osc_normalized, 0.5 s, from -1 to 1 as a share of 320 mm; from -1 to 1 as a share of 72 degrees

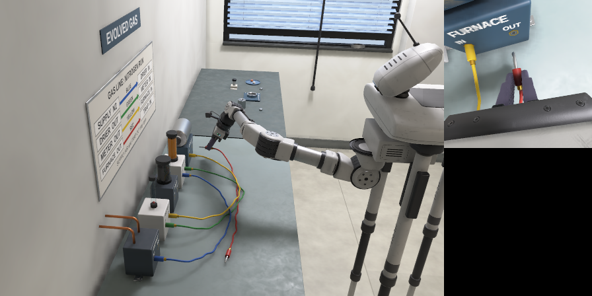R 850 -379 916, 48 -3 -88, -5 -100 0, 15. Base. Camera 688 1364 1812, 5 -89 -46, -100 -7 2

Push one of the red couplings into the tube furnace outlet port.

[0.019, -0.008, -0.005, 0.002, 0.004, 0.018, 0.99, 0.000, 0.000, 0.000]
